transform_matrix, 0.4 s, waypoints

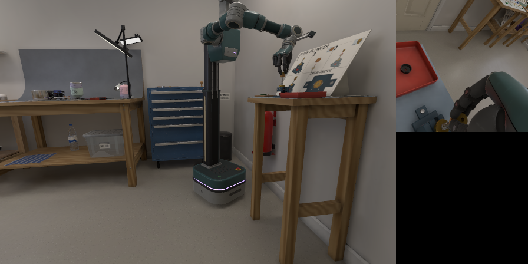R 597 -99 990, 1 1 -100, 5 -100 -1, 5, tips 18 38 124, 24 52 124, 7 64 126, -10 40 60, -21 41 54. Base. Camera 1120 -1039 884, -79 58 -20, 59 80 -2
matrix: 0.998 0.054 0.013 0.597 0.054 -0.999 0.008 -0.099 0.013 -0.007 -1.000 0.990; gripper: 0.005; thumb: 0.018 0.038 0.124; index: 0.024 0.052 0.124; middle: 0.007 0.064 0.126; ring: -0.010 0.040 0.060; little: -0.021 0.041 0.054
base: 0.000 0.000 0.000

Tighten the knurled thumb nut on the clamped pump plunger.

matrix: 0.668 -0.745 0.004 0.595 -0.745 -0.667 0.011 -0.099 -0.005 -0.010 -1.000 0.990; gripper: 0.000; thumb: 0.014 0.051 0.119; index: 0.023 0.048 0.123; middle: 0.006 0.050 0.120; ring: -0.010 0.041 0.057; little: -0.021 0.041 0.052
base: 0.000 0.000 -0.001
